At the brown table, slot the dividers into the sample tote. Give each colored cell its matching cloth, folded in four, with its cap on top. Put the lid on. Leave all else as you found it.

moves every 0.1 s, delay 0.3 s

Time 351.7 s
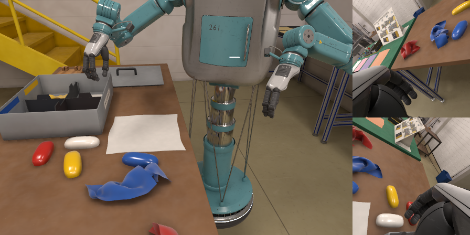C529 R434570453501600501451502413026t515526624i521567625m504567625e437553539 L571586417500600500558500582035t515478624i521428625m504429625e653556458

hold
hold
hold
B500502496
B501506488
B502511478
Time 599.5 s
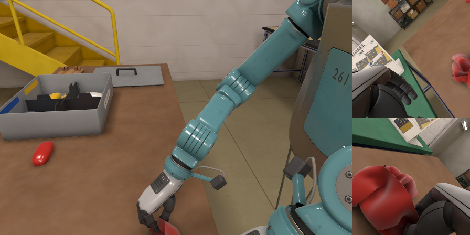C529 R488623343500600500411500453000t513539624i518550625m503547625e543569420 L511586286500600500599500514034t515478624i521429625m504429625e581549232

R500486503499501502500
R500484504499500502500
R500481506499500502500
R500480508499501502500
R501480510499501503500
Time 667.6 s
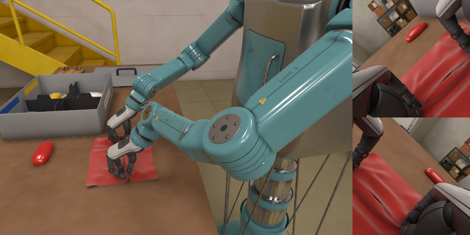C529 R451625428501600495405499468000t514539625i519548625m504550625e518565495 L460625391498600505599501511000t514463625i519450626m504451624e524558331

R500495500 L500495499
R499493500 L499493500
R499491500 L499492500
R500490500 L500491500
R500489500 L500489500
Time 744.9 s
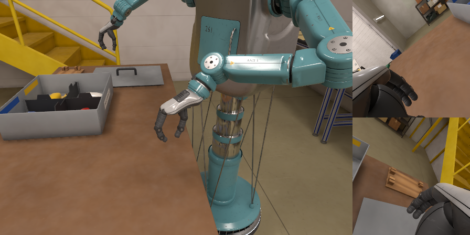C529 R410576581500600500411500545052t515513624i521580625m504580625e485500615 L495596398487599493587514546030t515476624i521431625m504431625e587538380

R507503520500517499500
R507503520501516499500
R507506520501516500500
R507509520500516500500
R507512520500516500500
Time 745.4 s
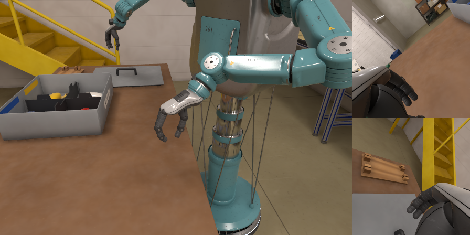C529 R414578592500600499428500569052t515513624i521580625m504581625e486499616 L495596398487599493587514546030t515476624i521431625m504431625e587538380

R507514519500516500500
R507515519500516500500
R507515519500516500500
R508515519501516500500
R508515519501516500500
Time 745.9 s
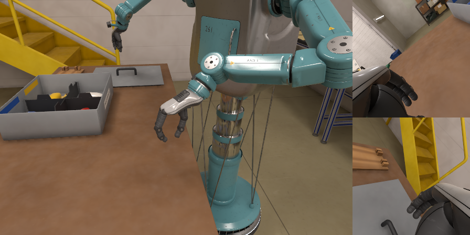C529 R418583603500600500451500587052t515513624i521580625m504581625e485500615 L495596398487599493587514546030t515476624i521431625m504431625e587538380

R507517519500516500500
R506519517500514500500
R505521512500510500500
R503522506500505500500
R501521503500502500500
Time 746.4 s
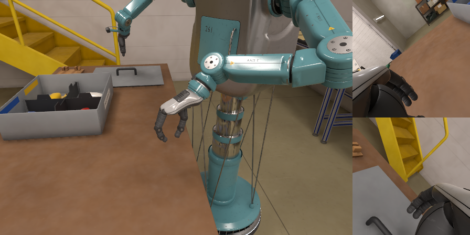C529 R422591613500600500479500598052t515513624i521580625m504581625e483502614 L495596398487599493587514546030t515476624i521431625m504431625e587538380

R500517501
R500509500
hold
hold
R500504500t500503500i500497500m500497500
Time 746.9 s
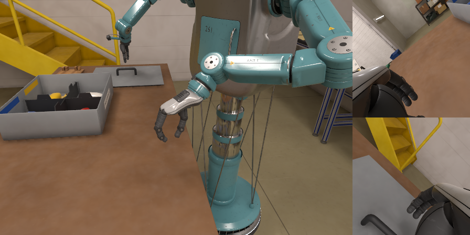C529 R423602616500600500488500599052t515513624i521580625m504581625e478506612 L495596398487599493587514546030t515476624i521431625m504431625e587538380

R500508500t500505500i500495500m500495500
R500514500t500505500
R500517500t500504500i500495500m500495500
R500519501500501500500t500504500m500496500
R499519501m500499500
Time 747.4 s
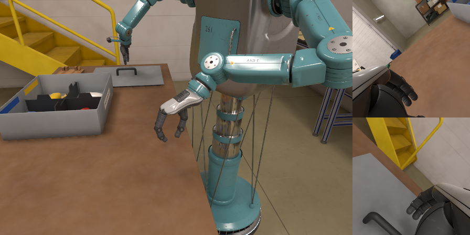C529 R423604616500600500488500599045t515516624i521577625m504577625e477507611 L495596398487599493587514546030t515476624i521431625m504431625e587538380

R500516501t500501500m500499500
R500511500501500500500t500502500i500498500m500499500
R500505500t500507499i500495500m500497500
Rt500502500i500499500m500499500
R500500500t500499500i500502500m500501500
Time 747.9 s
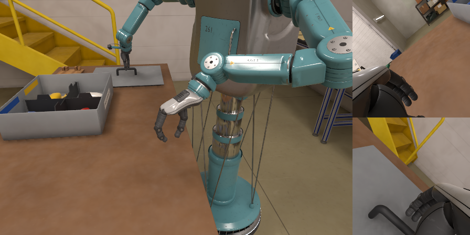C529 R423614617500600500489500599037t515521624i521573625m504573625e473512609 L495596398487599493587514546030t515476624i521431625m504431625e587538380

Rm500501500
hold
Rt500504500i500496500m500495500
hold
Rt500504500i500496500m500495500
Rt500504500i500496500m500495500
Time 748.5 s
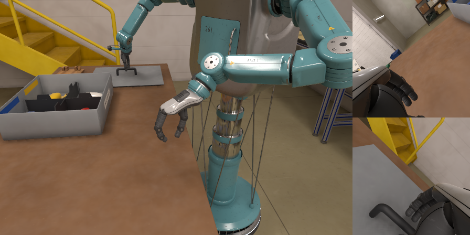C529 R423614616500600501489499599036t515522624i521573625m504572625e472513608 L495596398487599493587514546030t515476624i521431625m504431625e587538380

Ri500496500m500495500
Rt500503500i500496500m500495500
Rt500503500i500495500m500495500
Rt500504500i500496500m500495500
Ri500495500m500495500
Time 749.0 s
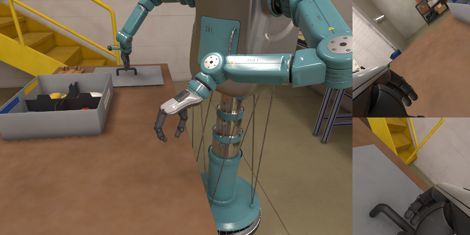C529 R423614616500600501489499599022t516528624i521566625m504564625e472513608 L495596398487599493587514546030t515476624i521431625m504431625e587538380

Rt499504500i500495500m500495500
Rt499499500i500495500m501500500
Ri500495500m500501499
Rt500507498i500496498m500496498
Rt502521493i499488495m500491497
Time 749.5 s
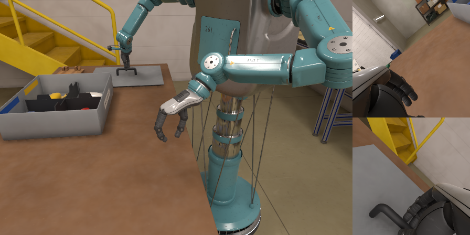C529 R423614616500600501489499599012t516532624i521559625m504558626e472513608 L495596398487599493587514546030t515476624i521431625m504431625e587538380

Rt504532486i498481490m501488495
Rt504534484i498478489m501487494
hold
hold
hold
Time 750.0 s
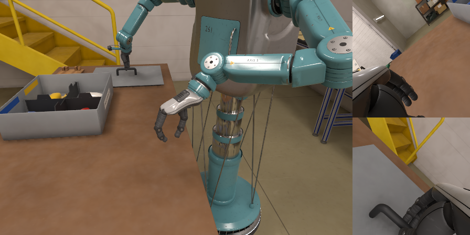C529 R423614616500600501489499599008t515534624i519556625m504557625e472513608 L495596398487599493587514546030t515476624i521431625m504431625e587538380

Ri497480490
hold
hold
R499499500
R499497500
R500494500
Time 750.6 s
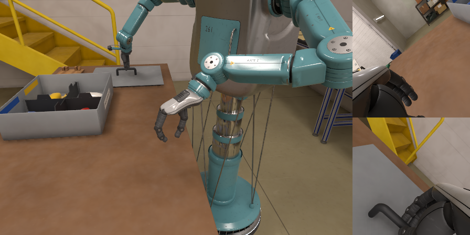C529 R424614616500600501489499599007t516534624i524555625m505556625e472513608 L495596398487599493587514546030t515476624i521431625m504431625e587538380

R500490500
R500486500
R500485500
R500481501i496482491m500487493
R501479500i496484493m500485493
R500484500t506522489i498485493m500492497
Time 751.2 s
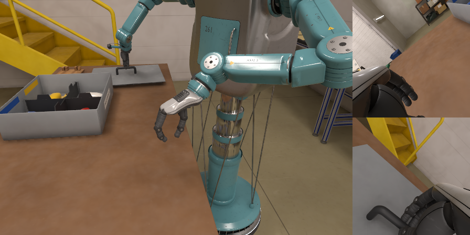C529 R423611616500600501489499599007t515534624i524554624m505557625e473511609 L495596398487599493587514546030t515476624i521431625m504431625e587538380

R500501500t503492505i502505503m500503503
Rt502495504i501501502m500500502
Rt502498503i500499501m500500501
Rt502503500i500497499
Rt503518493i499489495m500494497
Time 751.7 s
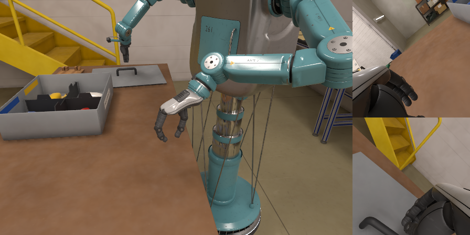C529 R423604617500600501489499599000t513545621i521551624m504551624e476508611 L495596398487599493587514546030t515476624i521431625m504431625e587538380

Rt504527487i498482491m501490495
Rt503519491i499488494m501495497
Rt502498499i500504500m500510501
R500500500500499500500t501479501i500519501m499522502
Rt501475502i501521501m499525502
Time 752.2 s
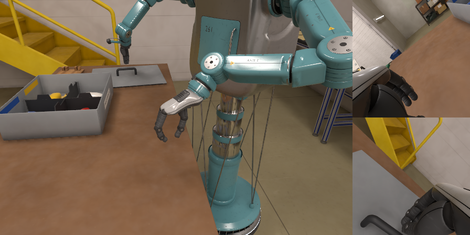C529 R423605616500600501489499599000t514545623i521551625m504549624e476508611 L495596398487599493587514546030t515476624i521431625m504431625e587538380

R500501500500499500500t500479502i499517500m500515500
R500501499500499500500i499508500m500506499
R501501499500498500500
hold
R500501500500499500500
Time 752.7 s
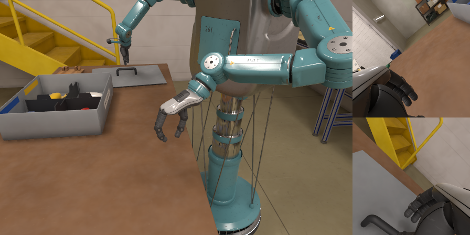C529 R423606616500600501488499599034t516523624i522571626m504573626e476508611 L495596398487599493587514546030t515476624i521431625m504431625e587538380

R500501500500498500500
R500501499
R500501499500498500500
R500501499
R501501500500499500500
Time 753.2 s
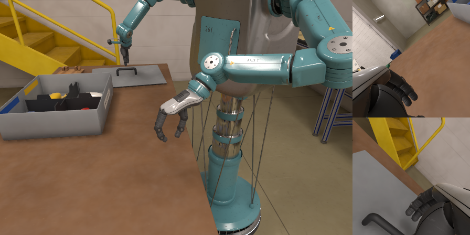C529 R423606616500600501485499599040t515519625i521574626m504574625e476508611 L495596398487599493587514546030t515476624i521431625m504431625e587538380

R501501500500499500500
R501501500500498500500
R500501499
R500501499500498500500
hold
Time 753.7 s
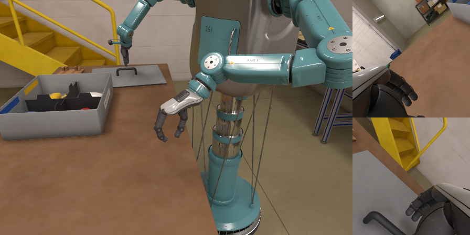C529 R424607616500600501483499598040t515519625i521574626m504574625e476508611 L495596398487599493587514546030t515476624i521431625m504431625e587538380

hold
R500501500499499500500
hold
hold
hold
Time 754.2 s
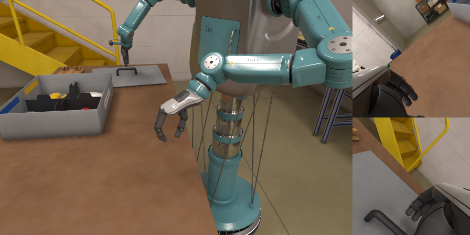C529 R424607616500600501480499598040t515519625i521574626m504574625e476508611 L495596398487599493587514546030t515476624i521431625m504431625e587538380

hold
R500503500
R500506500
R500510500
R501513500
R501515499
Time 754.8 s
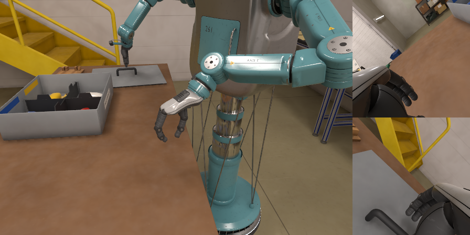C529 R424608616500600500479500598040t515519625i521574626m504574625e476508611 L495596398487599493587514546030t515476624i521431625m504431625e587538380

R500514500501500500500
R500512499
R500508500
R500504500
hold
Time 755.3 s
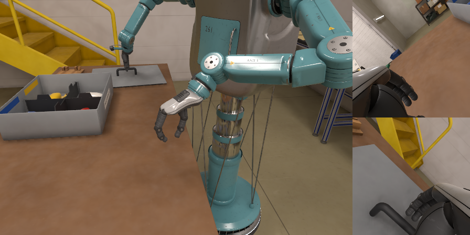C529 R424615615500600500479500598040t515519625i521574626m504574625e474511609 L495596398487599493587514546030t515476624i521431625m504431625e587538380

hold
Rt500504500i500497500m500497500
Rt500506500i500494500m500495500
Rt500506500m500495500
Rt500505500i500494500m500495500
Rt500505500i500494500m500495500
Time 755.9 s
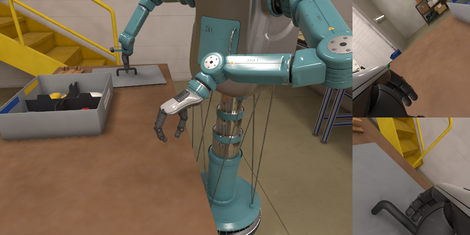C529 R424616615500600501479500598036t515521625i521572626m504573625e473513608 L495596398487599493587514546030t515476624i521431625m504431625e587538380

Rt500504500i500494500m500495500
Rt500505500i500494500m500495500
Rt500504500i500494500m500495500
Rt500505500i500494500m500495500
Rt499505500i500494500m500495500
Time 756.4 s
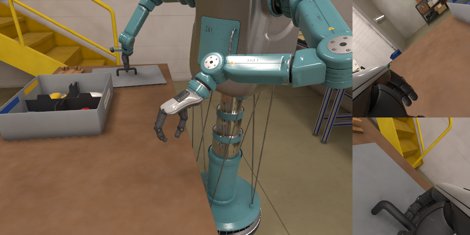C529 R424616615500600501479499598020t516529625i521563626m504564625e473513608 L495596398487599493587514546030t515476624i521431625m504431625e587538380

Rt499505500i500498500m500495500
Ri500499499m500494500
Rt501507497i499492497m500498498
Rt502520492i499483494m500494496
Rt504532485i498476489m501490494
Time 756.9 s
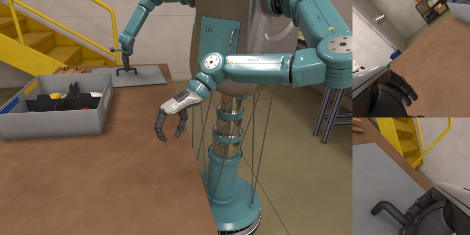C529 R424616616500600501479499598008t515535625i521558626m504558626e473513608 L495596398487599493587514546030t515476624i521431625m504431625e587538380

Rt504533483i498475488m501489494
Rt504533483
hold
hold
Rm500489495
hold
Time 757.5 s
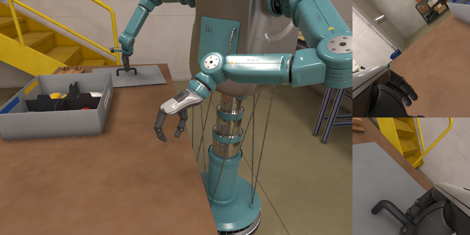C529 R424617615500600500479500598003t515538624i521555625m505556624e472513608 L495596398487599493587514546030t515476624i521431625m504431625e587538380

hold
hold
hold
R500496500
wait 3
R500497499
R500496500
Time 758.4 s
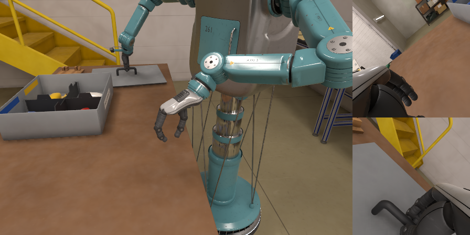C529 R424616616500600501479499598002t515538624i521555626m504556625e473513608 L495596398487599493587514546030t515476624i521431625m504431625e587538380

R501495500
R501494500
R500494499
R500491499
R500491499
